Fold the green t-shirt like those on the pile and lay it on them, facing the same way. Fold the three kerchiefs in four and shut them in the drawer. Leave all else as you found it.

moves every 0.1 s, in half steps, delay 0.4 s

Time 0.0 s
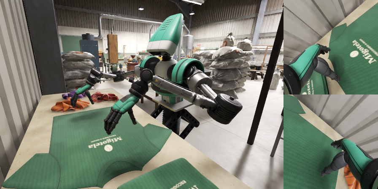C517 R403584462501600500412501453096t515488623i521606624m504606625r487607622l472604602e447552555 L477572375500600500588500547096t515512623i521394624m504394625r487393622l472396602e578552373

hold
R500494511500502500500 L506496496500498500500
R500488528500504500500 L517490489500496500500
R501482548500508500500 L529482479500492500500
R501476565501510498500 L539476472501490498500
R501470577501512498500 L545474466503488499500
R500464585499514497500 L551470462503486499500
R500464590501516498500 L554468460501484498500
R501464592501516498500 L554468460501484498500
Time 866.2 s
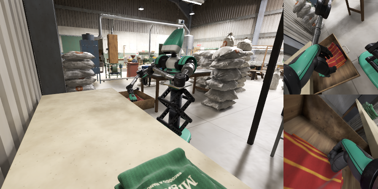C517 R482644607501600500547499412000t521544580i517547624m506544575r490540566l478538560e499566698 L518584615503600505547503412036t515479624i521427625m504427625r488427621l472426609e577554527

R498502499i500498499
Ri500497499
Ri501495498
Ri501495499
R500500500i501496499
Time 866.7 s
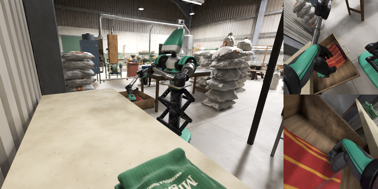C517 R481644606500600499547499412000t521544580i517549624m506544575r490540566l478538560e499566697 L518584615503600505547503412036t515479624i521427625m504427625r488427621l472426609e577554527

hold
Ri500496498
Ri500499500
Ri500502501
Ri499504502
Ri499503501
hold
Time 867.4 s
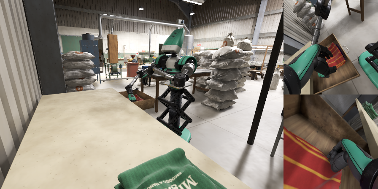C517 R481644606500600500547499412000t521544580i518543622m506544575r490540566l478538560e499566697 L518584615503600505547503412036t515479624i521427625m504427625r488427621l472426609e577554527

Ri499503501
Ri499504501
R498500499i499504501
R494500498i499504501
R493500497
R494500498
R496500499i499505502
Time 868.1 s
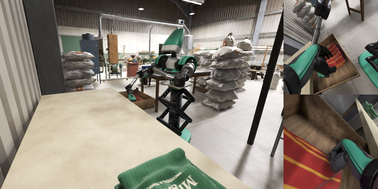C517 R481644606500600500547499412000t521544580i517546624m506544575r490540566l478538560e499566697 L518584615503600505547503412036t515479624i521427625m504427625r488427621l472426609e577554527

hold
R500500500
Ri499503501
R501500498
R503492499
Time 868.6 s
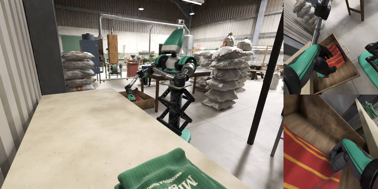C517 R479644606500600499547499412000t521544580i517548625m506544575r490540566l478538560e499566696 L518584615503600505547503412036t515479624i521427625m504427625r488427621l472426609e577554527

R503480497
R501466498i500499500
R500458500i500497499
R501452503
R505448504
R504446506i500499500e491470518
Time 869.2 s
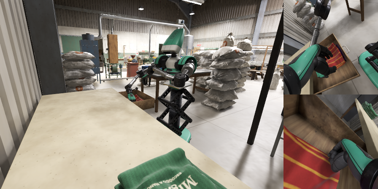C517 R480641605500600499547499412000t521544580i517551626m506544575r490540566l478538560e498564697 L518584615503600505547503412036t515479624i521427625m504427625r488427621l472426609e577554527

R503444508
R503446510500500500500
R504448512499500502500
R503448514497500501500
R500448517497500503500
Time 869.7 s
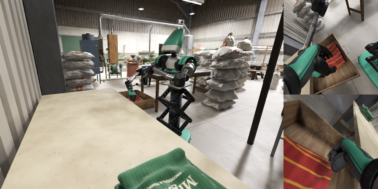C517 R480627606500600500547500412000t521544580i517548625m506544575r490540566l478538560e496558702 L518584615503600505547503412036t515479624i521427625m504427625r488427621l472426609e577554527

R499450521497500503500
R499452525497500503500
R499456525497500503500
R497460525497498501500
R497468520497498501500
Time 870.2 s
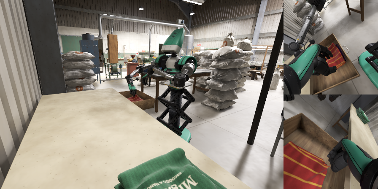C517 R480613610497600497547499412000t521544580i517547624m506544575r490540566l478538560e497552709 L518584615503600505547503412036t515479624i521427625m504427625r488427621l472426609e577554527

R499478515
R501488509
hold
hold
hold
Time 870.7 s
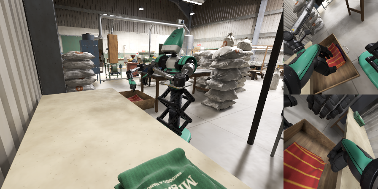C517 R480603616495600494548497412000t521544580i517547624m506544575r490540566l478538560e499548716 L518584615503600505547503412036t515479624i521427625m504427625r488427621l472426609e577554527

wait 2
Rt500500508i499510503m500500504r500500501
Rt498492529i498526505m499501520r499498513l501499505
Rt495468542i501545502m498522541r498511539l500501527
Rt495451534i504542499m498555544r497547553l497525546
Rt496453514i503528496m499553528r498565539l493560538
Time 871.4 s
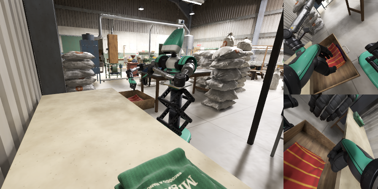C517 R480602617495600495548498412000t521544582i517549625m506543575r490540566l478538560e499547716 L518584615503600505547503412036t515479624i521427625m504427625r488427621l472426609e577554527

Rt499473501i503517496m500536508r499548516l494562515
Rt499488498m500518500r500522500l498536497
Ri502507498r500510498l500515493
hold
R500498500498502499500t500502501i500497501m500497500r500499499l500496502 Lt500503500i500497500m500497500r500497500l500497500
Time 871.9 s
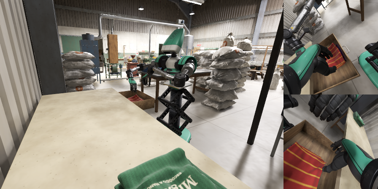C517 R480602617495600495548498412091t515492624i519599626m504597626r487596623l472590609e499547716 L518584615503600505547503412036t515479624i521427625m504427625r488427621l472426609e577554527

R499498504496504500500t500508501i500491501m500490500r500490500l500489505 L504498495t500509500i500492500m500492500r500491500l501493500
R497496507492508499500t500512501i500488501m500488500r500488500 L505496491t500514500i500487500m500487500r500486500l500486500
R498496512488512498500t500513501i500489500m500488500r500488500l500489502 L509496486t500517500i500484500m500484500r500484500l501486499
R497496514486514497500i500490500m500488500r500488500l500488501 L511496483t500518500i500483500m500482500r500485500l500487497
R498496516484516496500i500489500m500488500r500488500l500488500 L512494479t500517500i500484500m500482500r500484500l500488495
